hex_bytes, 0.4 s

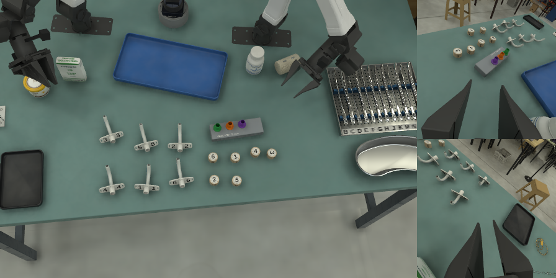R -384 1173 647, 39 53 -75, -55 -52 -65, 22. L 291 1226 668, -66 50 -57, -70 -13 70, 48. Camera 1341, 4 92 38, 100 -4 0

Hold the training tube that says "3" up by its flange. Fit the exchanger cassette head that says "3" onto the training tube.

8A478A8DC94783170BB5286A7958CA76A611AB85C2
